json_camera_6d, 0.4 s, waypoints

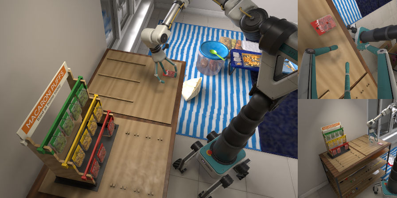R 115 -136 1251, 38 65 66, 27 61 -74, 74, tips 0 -44 199, 38 22 199, -38 22 199. Base. Camera 1020, 4 -62 -79
{"arm": {"position": [0.115, -0.136, 1.251], "rotation": [0.887, -0.458, -0.058, 0.267, 0.612, -0.745], "gripper": 0.074, "thumb": [0.000, -0.044, 0.199], "index": [0.038, 0.022, 0.199], "middle": [-0.038, 0.022, 0.199]}, "base": [0.000, 0.000, 0.000]}

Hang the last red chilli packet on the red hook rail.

{"arm": {"position": [0.157, -0.216, 1.330], "rotation": [0.832, -0.536, -0.140, 0.234, 0.569, -0.788], "gripper": 0.075, "thumb": [0.000, -0.044, 0.199], "index": [0.038, 0.022, 0.199], "middle": [-0.038, 0.022, 0.199]}, "base": [0.000, 0.000, 0.000]}
